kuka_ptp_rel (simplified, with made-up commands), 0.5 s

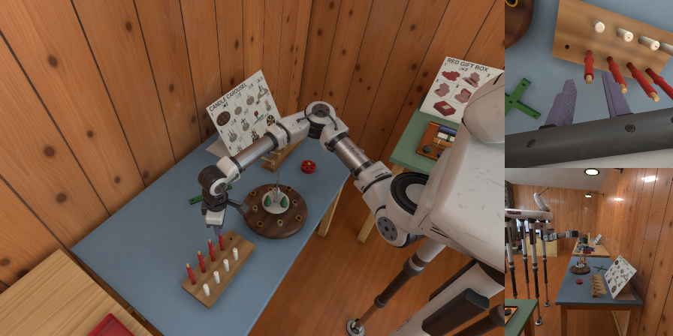R joints 31 102 -97 106 -80 80 43, 696 180 178, 0 0 -100, -50 87 0, 34. Torso joints 665. Base. Camera 310 548 990, 40 -57 -72, -82 -58 0

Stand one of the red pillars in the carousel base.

PTP_REL {A1 -0.67, A2 -2.62, A3 -3.59, A4 -0.13, A5 -3.47, A6 -2.77, A7 0.60}
